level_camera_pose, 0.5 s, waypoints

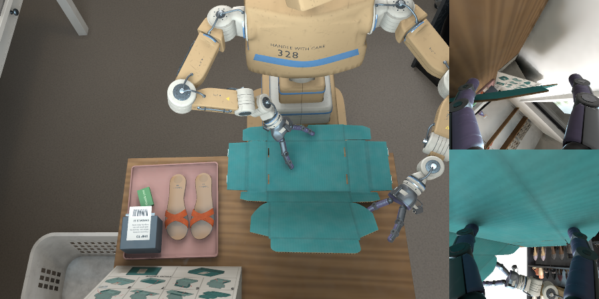R 117 1399 643, 59 71 -38, 55 -2 83, 126, tips 0 -76 145, 0 74 147. L 310 1296 329, -71 26 -66, 35 -68 -64, 126, tips 0 75 146, 0 -76 145. Base. Camera 2155, -10 90 42, 99 11 0
R529850411559571462555498583126t500500500i500500500 L578824332429526434535432436126t500500500i500500500 B500500500

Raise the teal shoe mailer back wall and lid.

R530852411561572467554493584118t500514505i500500499 L578824332430526434535432436126i500501501
